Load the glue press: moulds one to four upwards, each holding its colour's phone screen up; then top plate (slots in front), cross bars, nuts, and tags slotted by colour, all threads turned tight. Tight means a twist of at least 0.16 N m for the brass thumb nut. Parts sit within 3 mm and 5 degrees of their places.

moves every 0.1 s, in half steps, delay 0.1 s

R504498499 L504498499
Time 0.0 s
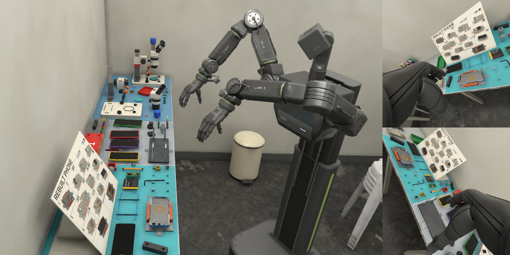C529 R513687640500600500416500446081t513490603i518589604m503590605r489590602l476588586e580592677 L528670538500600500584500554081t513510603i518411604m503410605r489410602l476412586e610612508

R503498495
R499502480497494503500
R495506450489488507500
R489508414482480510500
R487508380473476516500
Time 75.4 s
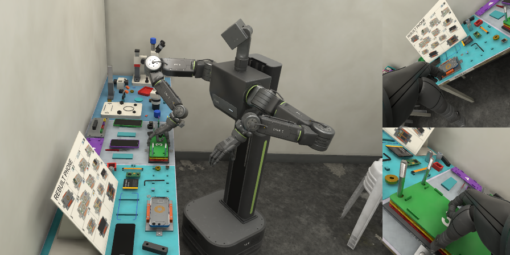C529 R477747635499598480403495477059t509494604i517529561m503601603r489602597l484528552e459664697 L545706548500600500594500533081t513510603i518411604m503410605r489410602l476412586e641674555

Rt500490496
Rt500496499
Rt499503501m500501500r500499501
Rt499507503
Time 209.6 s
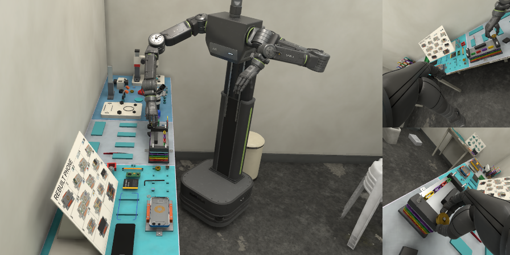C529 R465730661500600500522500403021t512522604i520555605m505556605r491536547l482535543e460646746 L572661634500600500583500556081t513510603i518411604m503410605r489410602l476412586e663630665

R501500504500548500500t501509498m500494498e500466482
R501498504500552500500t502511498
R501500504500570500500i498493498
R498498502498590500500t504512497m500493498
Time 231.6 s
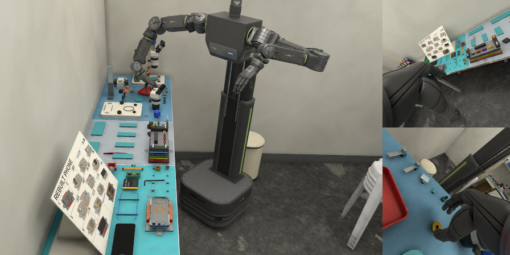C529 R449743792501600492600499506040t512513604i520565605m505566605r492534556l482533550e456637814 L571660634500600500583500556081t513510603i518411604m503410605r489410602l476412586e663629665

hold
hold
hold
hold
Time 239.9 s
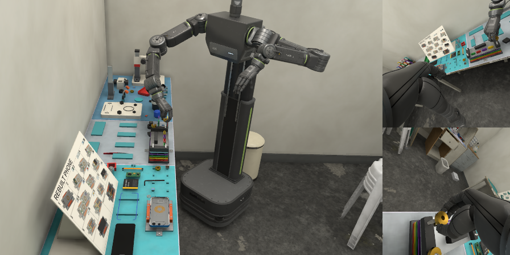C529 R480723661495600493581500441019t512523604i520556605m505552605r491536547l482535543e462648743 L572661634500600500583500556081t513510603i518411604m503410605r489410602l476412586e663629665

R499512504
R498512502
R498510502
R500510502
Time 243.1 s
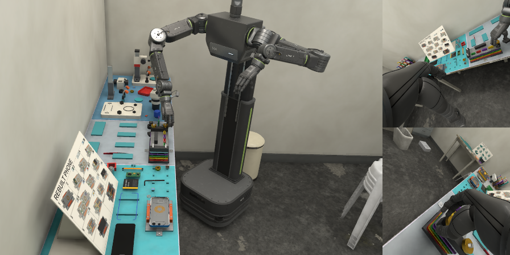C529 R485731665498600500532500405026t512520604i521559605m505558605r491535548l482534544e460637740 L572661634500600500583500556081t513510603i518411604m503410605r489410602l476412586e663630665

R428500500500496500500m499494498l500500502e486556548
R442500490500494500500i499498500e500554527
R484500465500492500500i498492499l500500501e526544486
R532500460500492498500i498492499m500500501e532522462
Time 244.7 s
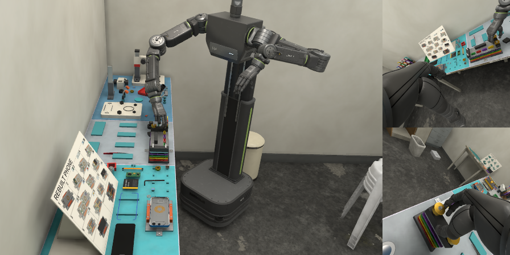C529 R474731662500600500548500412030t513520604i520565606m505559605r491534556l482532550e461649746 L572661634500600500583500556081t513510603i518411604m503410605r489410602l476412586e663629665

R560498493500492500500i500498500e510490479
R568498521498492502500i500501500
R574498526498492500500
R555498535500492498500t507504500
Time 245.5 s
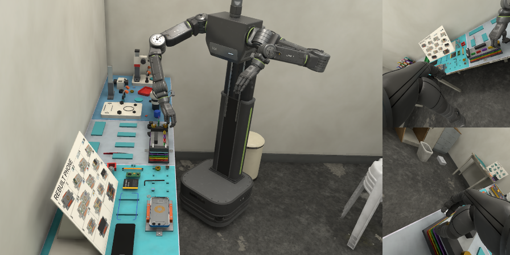C529 R486731666500600499556500417026t514520604i520559605m505559605r491534556l482532550e460647746 L572661634500600500583500556081t513510603i518411604m503410605r489410602l476412586e663630665

R419500477500492500500
R447500473500492500500
R499500459500494500500i498491499e540510452
R544500469500492500500i499491499e532498458
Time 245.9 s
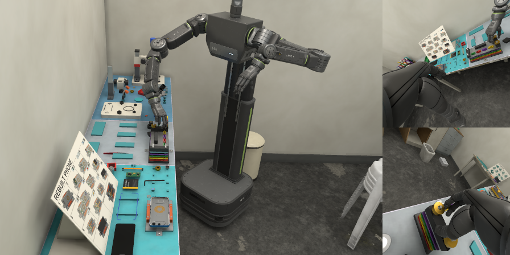C529 R475731662500600500560500420031t513520604i521567606m505560605r491534556l482532550e464653744 L572661634500600500583500556081t513510603i518411604m503410605r489410602l476412586e663629665

R560498503i500498500
R564498531498492502500
R570498537498492500500i500502500
R550498542500492498500i500501500
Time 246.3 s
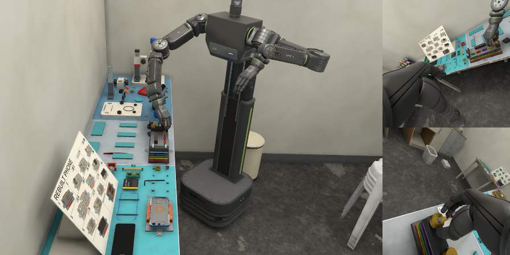C529 R480731658500600500563500422027t510518604i520558605m505559605r491534556l482532550e466651741 L572661634500600500583500556081t513510603i518411604m503410605r489410602l476412586e663629665

R505498550500492498500t507510500
R460498532500492500500
R442500497502492500500t500502500
R433500468502494500500t499500500
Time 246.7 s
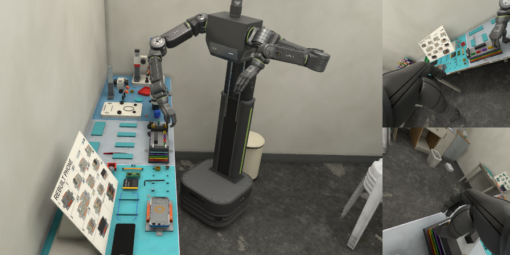C529 R485731666500600499567500426027t513520605i520559605m505559605r491534556l482532550e462651746 L572661634500600500583500556081t513510603i518411604m503410605r489410602l476412586e663629666

R425500466500494500500
R451500466500494500500
R506500462500492500500i498492500
R548498477500492500500i499492499e525496468
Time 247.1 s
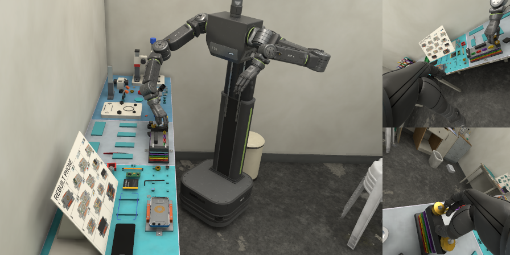C529 R474731660500600500571500429030t513520605i521565606m505559605r491534556l482532550e468654740 L572661634500600500583500556081t513510603i518411604m503410605r489410602l476412586e663629665

R560498511498492502500i500498500
R560498538498494502500
R564498547500494500500i500501500
R544498550500492498500t507503500i500501500
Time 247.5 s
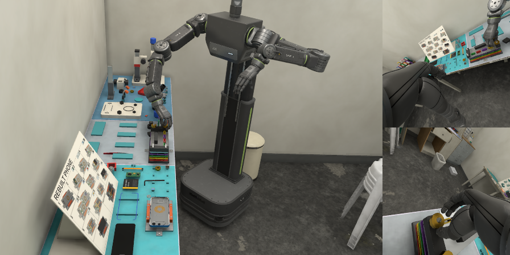C529 R482731659499600500574500433030t506516605i520558605m505559605r491534556l482532550e468653739 L572661634500600500583500556081t513510603i518411604m503410605r489410602l476412586e663629665

R499498551500492498500t509510500
R457498526500492500500
R444500486500492500500t500502500
R439500458500492500500t499500500
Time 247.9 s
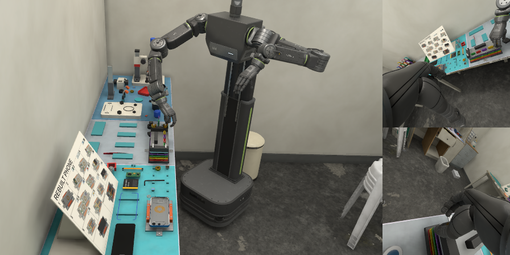C529 R486731667500600500577500436027t514519605i520559605m505559605r491534556l482532550e463653745 L572660634500600500583500556081t513510603i518411604m503410605r489410602l476412586e663630666

R428500455500494500500
R458500458500494500500m499494499
R512500462500494500500i498491499
R547500471500494500500i499493499m500499500
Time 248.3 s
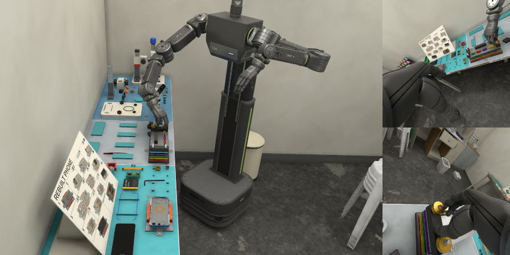C529 R474731659500600500580500440029t514520605i520564606m505559605r491534556l482532550e473655735 L572661634500600500583500556081t513510603i518411604m503410605r489410602l476412586e663629665

R539498483i500498500m500501500
Ri500501500
hold
Rt499500500i500501500
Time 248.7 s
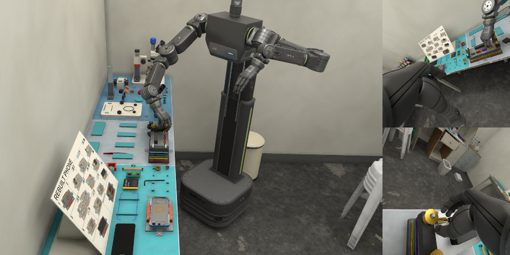C529 R480732655500600500581500442026t513520605i520558605m505559605r491534556l482532550e478656730 L572661634500600500583500556081t513510603i518411604m503410605r489410602l476412586e663629665

hold
R508498517e475490518
R521498540498500502500
R539498557
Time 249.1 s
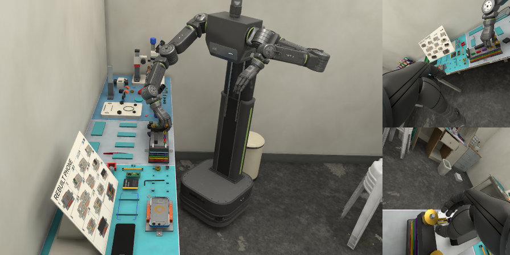C529 R480732655500600500581500442027t512520605i520559605m505559605r491534556l482532550e477656730 L572661634500600500583500556081t513510603i518411604m503410605r489410602l476412586e663629665

R556498557
R541498554t508503500
R499496551t511511500
R458496524
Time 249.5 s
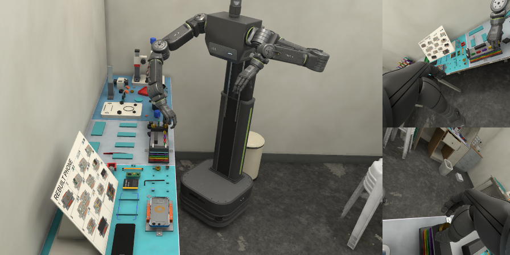C529 R487732664499600499581500442033t510514605i520559605m505559605r491534556l482532550e466653741 L571661634500600500583500556081t513510603i518411604m503410605r489410602l476412586e663630666

R445500482t501502500
R440500454t499499500
R432500452t498499500
R460498460m500495499
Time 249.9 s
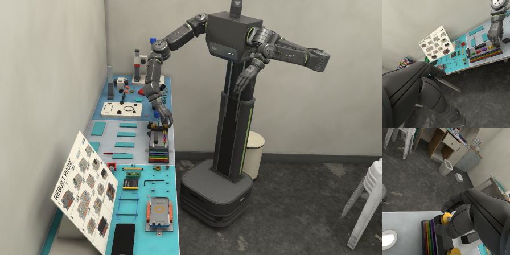C529 R480731663500600500582500442029t514520605i520561605m506564606r491534556l482532550e468655740 L572661634500600500583500556081t513510603i518411604m503410605r489410602l476412586e663629665

R514500464i499491499
R552500486i499493499e508496488
R556498520i500498500
R554498547i500501500
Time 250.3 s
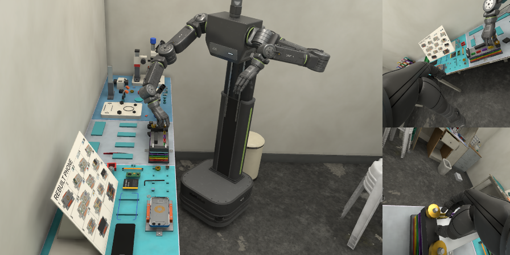C529 R477732656500600500582500442027t513520605i520559605m505559605r491534556l482532550e476655732 L572661634500600500583500556081t513510603i518411604m503410605r489410602l476412586e663629665

R559498552
R541498552t507504500
R497496550t509511499
R458498524t504507499
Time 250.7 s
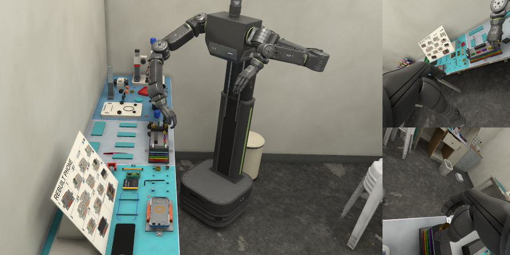C529 R487732664499600499581500442032t511514605i520559605m506559605r491534556l482532550e467653741 L571661634500600500583500556081t513510603i518411604m503410605r489410602l476412586e663629666

R445500484t500501500
R441500458
R432498452
R460498460m499495499
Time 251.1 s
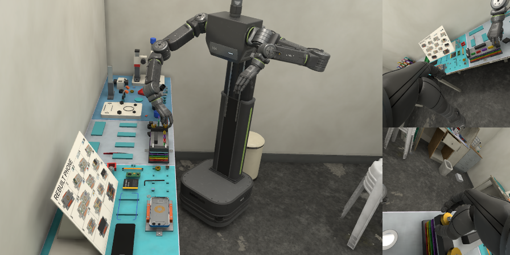C529 R481732665500600499582500442028t514520604i520559605m506563606r491534556l482532550e468655740 L572660634500600500583500556081t513510603i518411604m503410605r489410602l476412586e663629665

R514500462i498491499
R552500484i499492499e506494488
R556498520i500498500
R554498549
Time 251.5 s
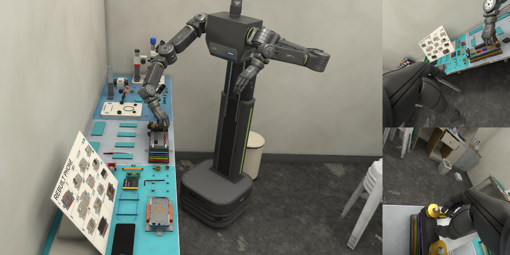C529 R478732656500600500582500442027t513520605i520558605m505559605r491534556l482532550e476655731 L572661634500600500583500556081t513510603i518411604m503410605r489410602l476412586e663629665

R559498554i500501500
R541498552t507504500i500501500
R497498552t509511500
R456498524
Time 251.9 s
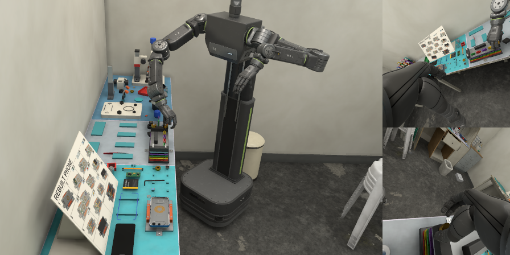C529 R487732664499600499581500442032t511514605i520559605m505559605r491534556l482532550e466653741 L571660634500600500583500556081t513510603i518411604m503410605r489410602l476412586e663630665

R445500484t500502500
R465500465t499500500
R492498473
R506498492t499499500
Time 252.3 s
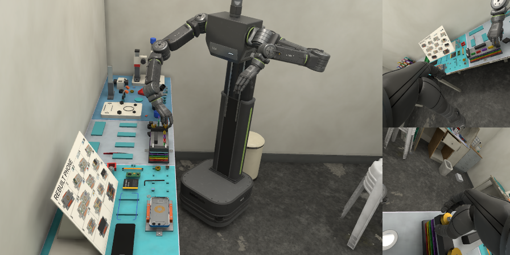C529 R480732664500600500582500442028t513520605i520559605m506563606r491534556l482532550e468655740 L572661634500600500583500556081t513510603i518411604m503410605r489410602l476412586e663629665

Rm500497499
R505498505m500499500
hold
hold
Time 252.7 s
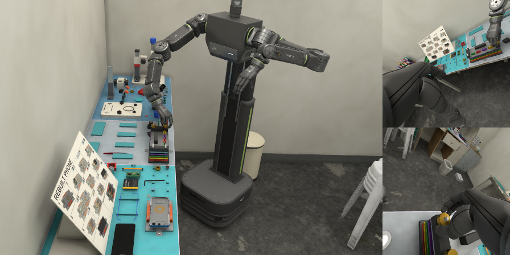C529 R481732662499600500582500442027t513520605i520559605m505559605r491534556l482532550e468655739 L572661634500600500583500556081t513510603i518411604m503410605r489410602l476412586e663630665

R500498502
Rm500501500
Rt500504500i500497500m500496500
Rt500506500i500496500m500495500
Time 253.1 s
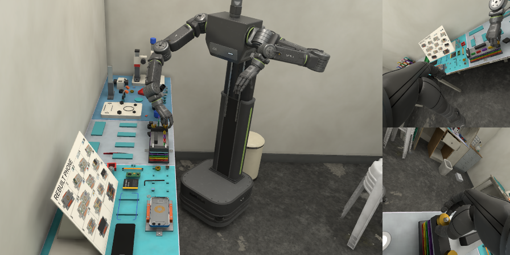C529 R481732662499600500581500442027t513520605i520559605m505559605r491534556l482532550e468655739 L572661634500600500583500556081t513510603i518411604m503410605r489410602l476412586e663630665

Ri500496500m500495500
Rt500500499i500496500m500500499
Rt500500499i500496500
Ri500495500
Rt501510498i499498499m500495499l501500499
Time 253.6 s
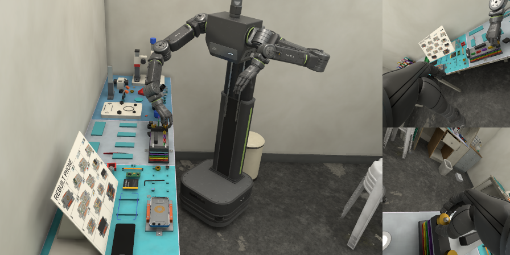C529 R481732662499600500581500442023t512520604i520554606m506557605r491534556l482532550e468654739 L572661634500600500583500556081t513510603i518411604m503410605r489410602l476412586e663630665

Rt502521494i499494497m499490497r500500498l501500498
Rt502523493i498492497m499489496
Rt502521493r500500497l501500498
Rl501500498
